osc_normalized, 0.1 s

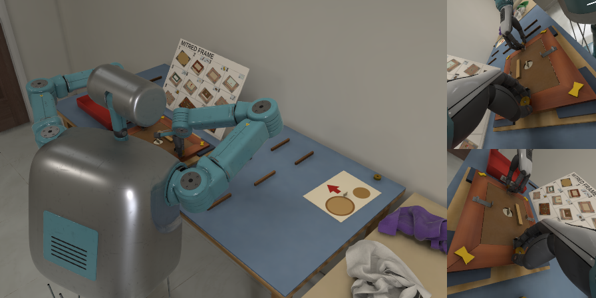R 467 13 48, -1 1 -100, 85 53 0, 15, tips 16 33 124, 24 60 125, 6 65 125. L 565 254 48, 0 0 -100, -4 100 0, 17, tips 17 -31 124, 25 -63 126, 5 -62 124. Base. Camera -614 -684 973, 73 35 -58, 44 -90 0

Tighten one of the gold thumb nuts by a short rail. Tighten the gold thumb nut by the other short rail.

[0.002, -0.003, 0.000, 0.001, 0.004, -0.348, 0.99, -0.004, -0.003, 0.006, -0.002, 0.006, 0.005, 0.000, 0.000, 0.000, 0.001, 0.002, -0.004, -0.001, -0.002, -0.362, 1.00, 0.000, 0.000, 0.000, 0.000, 0.000, 0.000, 0.000, 0.000, 0.000, 0.000, 0.000, 0.000]
